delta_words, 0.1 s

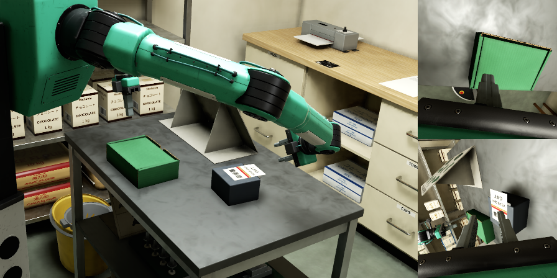R 261 740 1541, -46 57 68, 32 82 -47, 35. L -227 755 1820, 16 97 -20, 59 -26 -77, 0. Base. Camera 1763, 3 42 91, 100 -6 0

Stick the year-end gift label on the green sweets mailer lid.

R left 1 up 1 tipaway 0 L right 3 near 13 cw 3 B500500500
